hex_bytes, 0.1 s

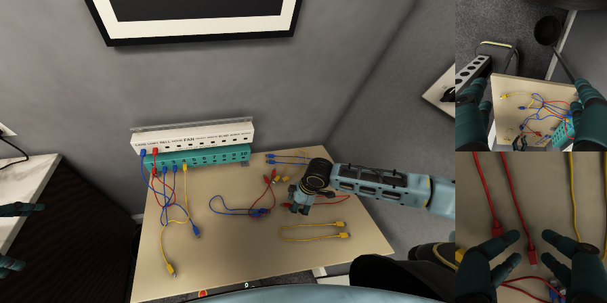R 262 636 262, 1 100 0, -20 1 -98, 28, tips 19 -22 131, 19 22 131, -19 22 131, -19 -22 131. L -475 428 98, 25 96 9, -32 -1 95, 112, tips 18 66 131, 19 -66 131, -19 -66 131, -19 66 131. Base. Camera 1449, 0 77 63, 100 0 0

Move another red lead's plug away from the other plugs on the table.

7B27D076B8007F28DEC0E800800800800800800800800800800800800800800800800800800000800800800800800800800800800800800800800800800
